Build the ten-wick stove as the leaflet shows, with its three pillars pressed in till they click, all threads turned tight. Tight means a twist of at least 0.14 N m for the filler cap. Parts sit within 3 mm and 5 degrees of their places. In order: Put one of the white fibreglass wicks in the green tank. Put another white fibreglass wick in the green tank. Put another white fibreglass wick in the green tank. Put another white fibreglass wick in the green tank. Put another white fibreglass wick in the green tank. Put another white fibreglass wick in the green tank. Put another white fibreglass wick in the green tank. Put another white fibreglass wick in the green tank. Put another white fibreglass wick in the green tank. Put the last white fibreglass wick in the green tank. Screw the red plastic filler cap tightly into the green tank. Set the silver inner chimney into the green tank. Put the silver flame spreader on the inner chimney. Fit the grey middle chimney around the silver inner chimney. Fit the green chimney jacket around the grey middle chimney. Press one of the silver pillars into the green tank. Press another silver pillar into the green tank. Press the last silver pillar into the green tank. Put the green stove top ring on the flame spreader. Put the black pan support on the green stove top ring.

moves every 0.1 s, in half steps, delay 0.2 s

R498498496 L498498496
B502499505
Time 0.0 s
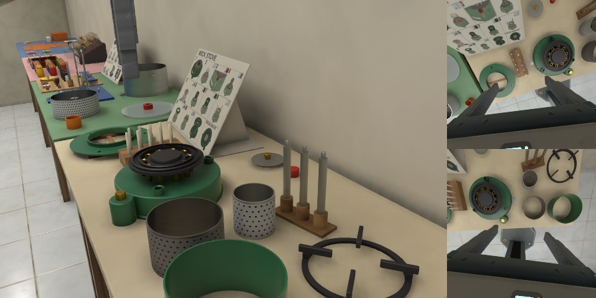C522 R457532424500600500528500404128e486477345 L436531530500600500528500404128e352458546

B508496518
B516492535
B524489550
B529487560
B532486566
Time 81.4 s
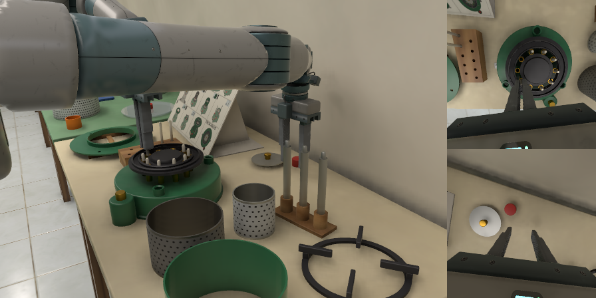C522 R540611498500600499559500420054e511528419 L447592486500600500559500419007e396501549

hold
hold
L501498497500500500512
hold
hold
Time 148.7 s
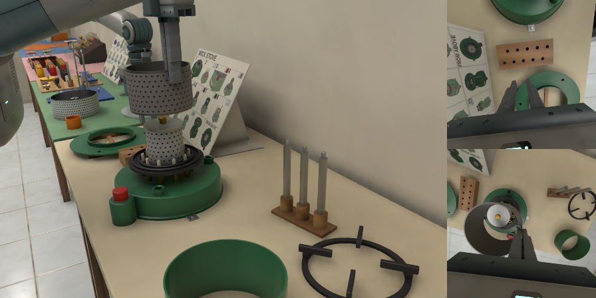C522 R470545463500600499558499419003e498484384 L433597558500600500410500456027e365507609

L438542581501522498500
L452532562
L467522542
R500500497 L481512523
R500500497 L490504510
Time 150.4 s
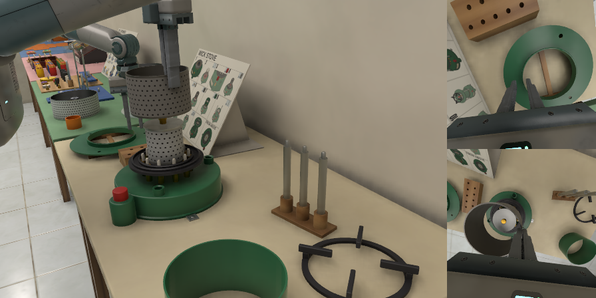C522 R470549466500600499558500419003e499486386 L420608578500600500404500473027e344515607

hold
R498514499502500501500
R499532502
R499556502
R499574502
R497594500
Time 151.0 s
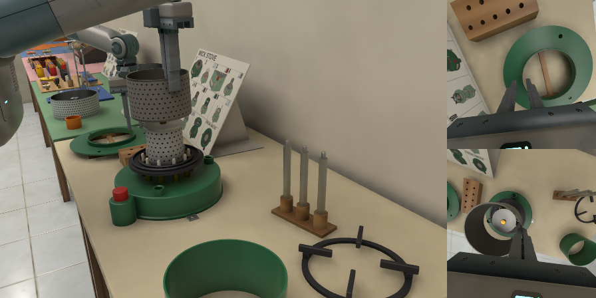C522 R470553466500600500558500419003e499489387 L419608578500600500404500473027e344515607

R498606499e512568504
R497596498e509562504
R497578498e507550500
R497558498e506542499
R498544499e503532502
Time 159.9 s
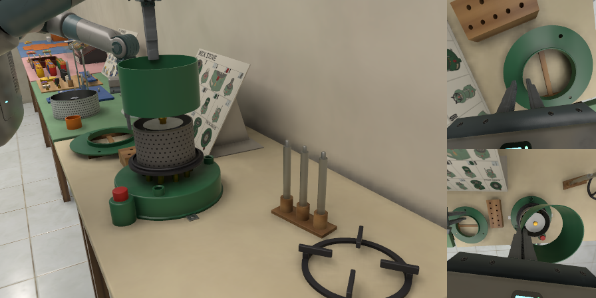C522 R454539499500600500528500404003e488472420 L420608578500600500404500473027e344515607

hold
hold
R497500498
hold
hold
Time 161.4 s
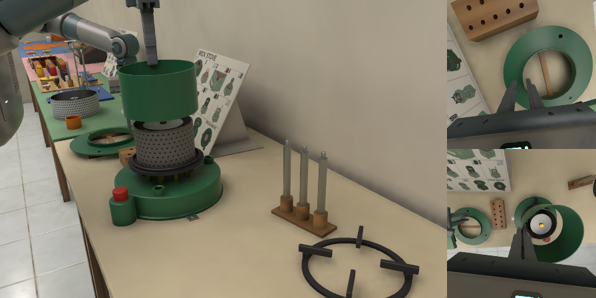C522 R454542501500600500528500404003e488474422 L420608578500600500404500473027e344515607

hold
R498514496497500500500
R501532496496500499500
R501556496493500500500
R501574496
R500596497
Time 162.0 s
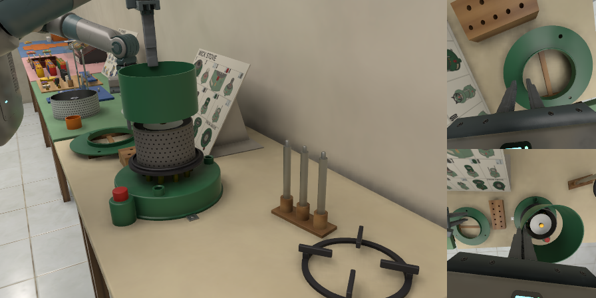C522 R454545501500600499528499404003e488476424 L420608578500600500404500473027e344515607

R498606496
R498598496e512556514
R498578496e508546513
R498558496e505532511
R498544496e503528510
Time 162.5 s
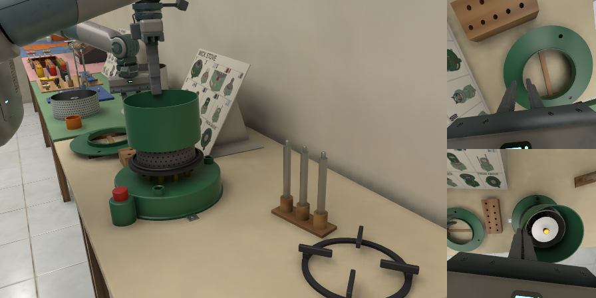C522 R454564501500600497528497404003e491487426 L420608578500600500404500473027e344515607

R498530496e501520508
R500520497e501514506
Re499506504
hold
R498500496
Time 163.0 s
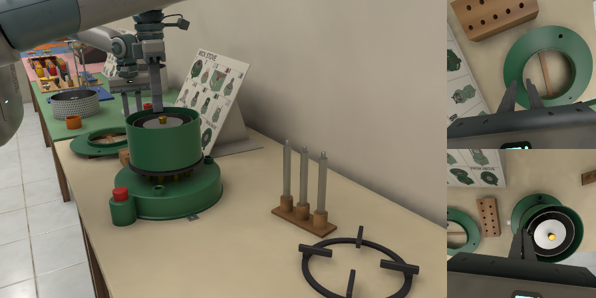C522 R454572501500600497527498404003e492491427 L420608578500600500404500473027e344515607

hold
hold
R500500497500500500513
hold
hold
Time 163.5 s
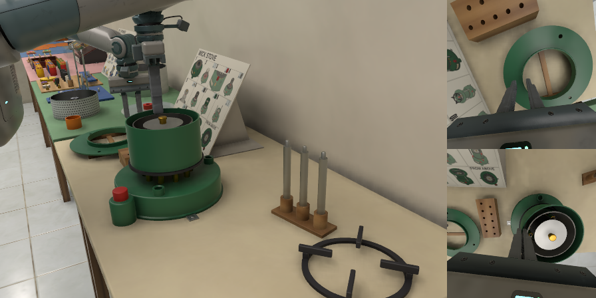C522 R454572501500600498527498404003e491491427 L420608578500600500404500473027e344515607

hold
R501490496
R502468494
R515454486
R537450473
R565462451500500500514
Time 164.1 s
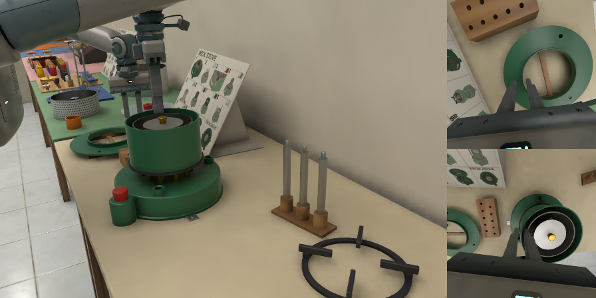C522 R455570500500600497527497404016e491489426 L420608578500600500404500473027e344515607

R593478434
R612492421502500501500
R622500418
R624502415e525514387
R624502415501500498500
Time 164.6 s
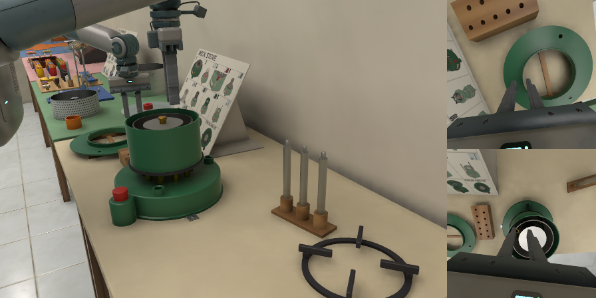C522 R470565490500600498527498404030e497489408 L420608578500600500404500473027e344515607

R625502413
R625502413501500498500
R625502413
R625502413
R625504413501502498500e500514426
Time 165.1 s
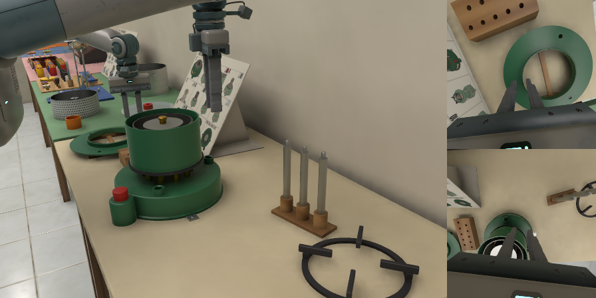C522 R496565473500600499528499404030e500492387 L419608578500600500404500473027e343515607

R625502413
R617508417501500498500
R604520425
R580530442
R549534464
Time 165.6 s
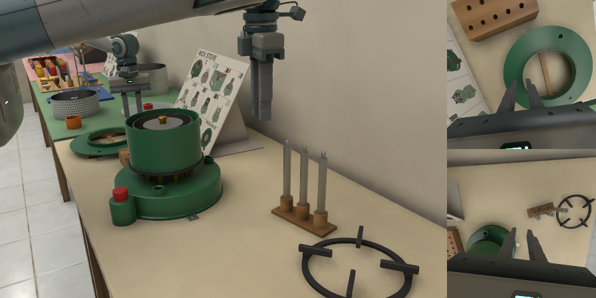C522 R521566457499600500527500404030e500496373 L420608578500600500404500473027e343515607

R524528480
R509518491
hold
R500504497
hold
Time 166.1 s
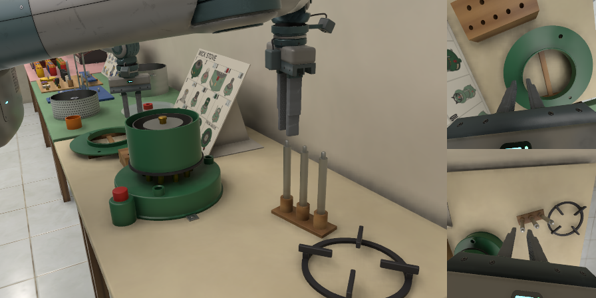C522 R529572451500600500528500404030e500499371 L420608578500600500404500473027e343515607

hold
hold
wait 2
R496512495
R494524491
R493532490
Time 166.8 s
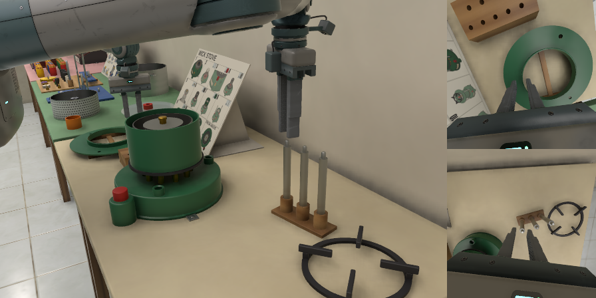C522 R529573451500600500527500404030e500499371 L420608578500600500404500473027e343515607

R495530494
R496520495
hold
hold
R497500498500500500470
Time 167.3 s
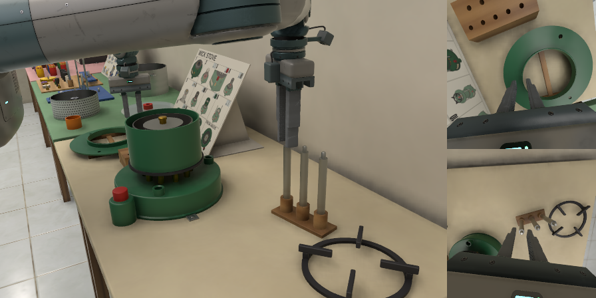C522 R529578450500600500528500404030e500502370 L420608578500600500404500473027e343515607

hold
hold
hold
R500496497
R500476497
R500450497
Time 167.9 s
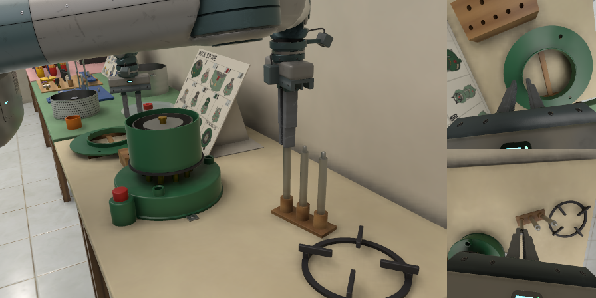C522 R528578450500600500528500404007e500502370 L420608578500600500404500473027e343515607

R498412499
R497382498e490436503
R496360499e486424505
R489352502
R473352510
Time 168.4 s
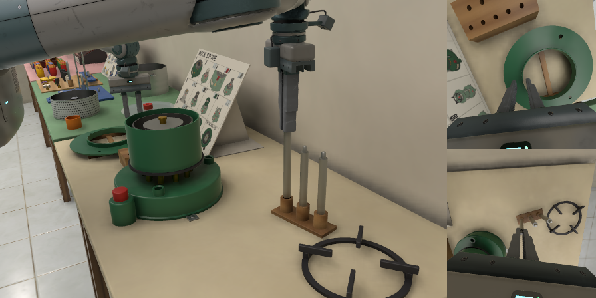C522 R529565450500600500527500404007e499493370 L420608578500600500404500473027e343515607

R454360519
R429376533
R405398542
R385422552e483440537
R373444559
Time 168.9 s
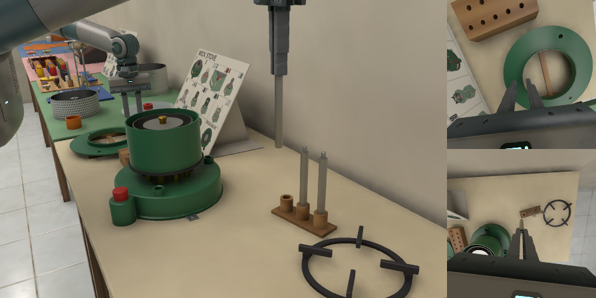C522 R521537454500600500527500404007e496479373 L420608578500600500404500473027e343515607

R369456561
R366464561
R365466563
R365466563e479454566
R365466563e474450573
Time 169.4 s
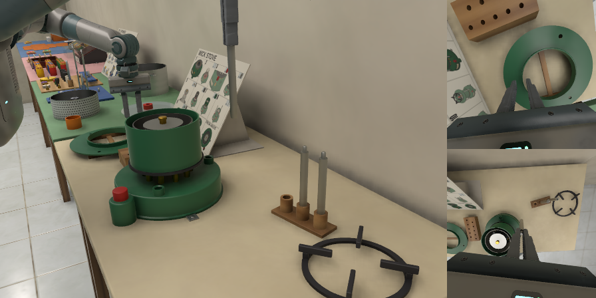C522 R496527466501600500527499404007e492469383 L420608578500600500404500473027e344515607

R364466562
R362466563
R364468562
R364470564
R365478563e453456592
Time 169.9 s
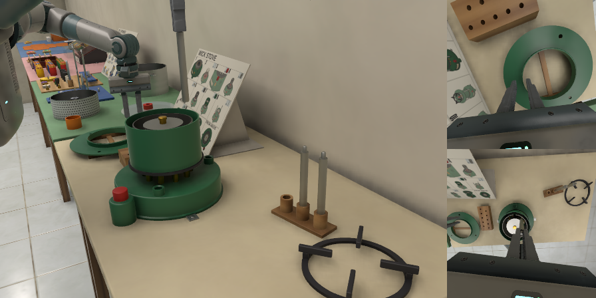C522 R469520480501600499527499404007e486458399 L419608578500600500404500473027e344515607

R369500561
R377530557
R401572544
R429608530e497532569
R459634515e514550552
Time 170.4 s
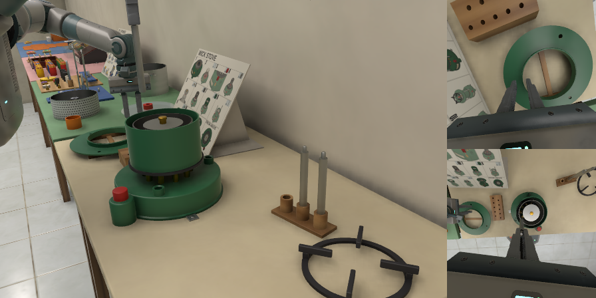C522 R443520492501600499527499404007e478453417 L419608578500600500404500473027e344515607

R479642505e521560543
R491636499e524562535
R495622496
R497592498
R498564496
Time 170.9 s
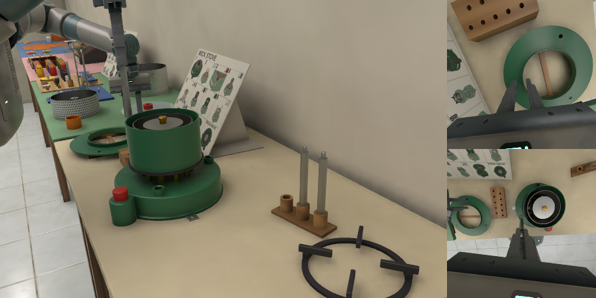C522 R436546496500600500527500404007e481463426 L420608578500600500404500473027e344515607

R498536496
hold
R500506497
hold
hold
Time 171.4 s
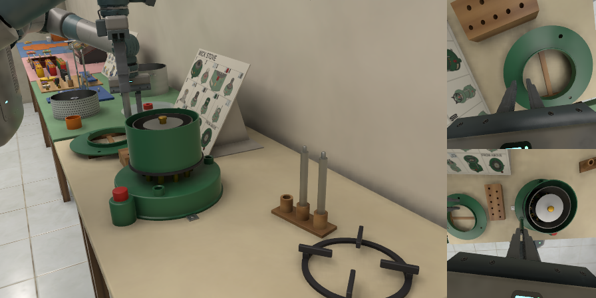C522 R436557496500600500528500404007e483468428 L420608578500600500404500473027e344515607

hold
hold
R497510498
R497522498
R497534498
R500536497
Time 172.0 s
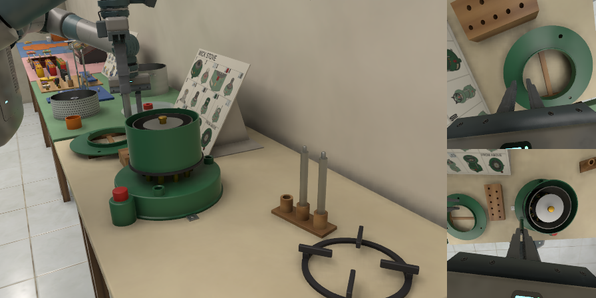C522 R436558496500600500528500404007e483469428 L420608578500600500404500473027e344515607

R500536497
R500534497
R498532496
R498530496
R497528498
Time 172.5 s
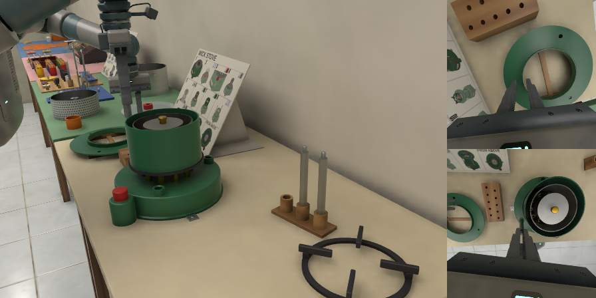C522 R436566496500600500528500404007e484473430 L420608578500600500404500473027e344515607

R498536496
R500534497
R501532498500500503500
hold
hold
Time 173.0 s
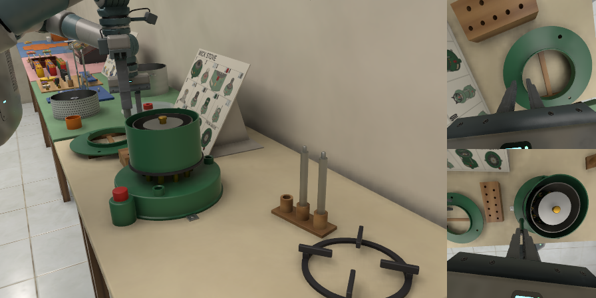C522 R436567496500600500527500404007e484474431 L419607577500600500404500473027e344515607

hold
R500522497e501508506
R500510497
R497502498
R497496498
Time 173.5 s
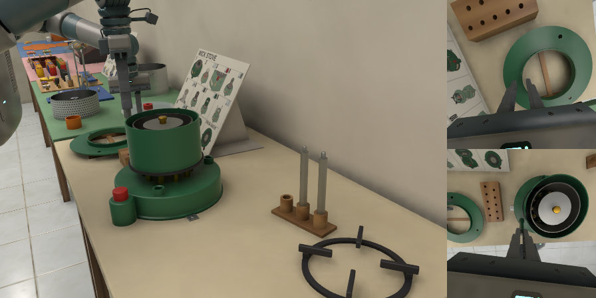C522 R436567496500600500527500404007e484474431 L419608578500600500404500473027e344515607

hold
hold
hold
R498494499
hold
